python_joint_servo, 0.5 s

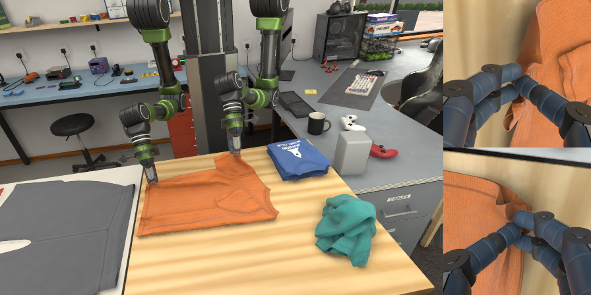R joints 19 -15 127 19 -77 151, 404 -295 56, 0 0 -100, -98 -20 0, 0, tips 0 -5 145, 12 6 147, -12 2 146. L joints -41 -3 128 -25 -91 -147, 391 8 119, 0 0 -100, 100 -1 0, 0, tips 0 6 145, 12 -5 147, -12 -5 147. Torso joints 616. Base. Camera 1134 -121 632, -83 9 -55, 15 99 -7
right.servo_j([0.333, -0.269, 2.224, 0.340, -1.344, 2.635])
right.gripper.move(0.000)
right.move_thumb(0.000, -0.005, 0.145)
right.move_index(0.012, 0.006, 0.147)
right.move_middle(-0.012, 0.002, 0.146)
left.servo_j([-0.724, -0.061, 2.227, -0.436, -1.597, -2.565])
left.gripper.move(0.000)
left.move_thumb(0.000, 0.006, 0.145)
left.move_index(0.012, -0.005, 0.147)
left.move_middle(-0.012, -0.005, 0.147)
torso.move(0.616)
base.move(0.000, 0.000, 0.000)

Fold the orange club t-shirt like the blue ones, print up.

right.servo_j([0.321, -0.227, 2.200, 0.331, -1.357, 2.651])
right.gripper.move(0.001)
right.move_thumb(0.000, 0.020, 0.129)
right.move_index(0.012, -0.016, 0.135)
right.move_middle(-0.012, -0.015, 0.136)
left.servo_j([-0.643, 0.062, 2.126, -0.392, -1.590, -2.635])
left.move_thumb(0.000, -0.020, 0.129)
left.move_index(0.012, 0.017, 0.135)
left.move_middle(-0.012, 0.018, 0.135)
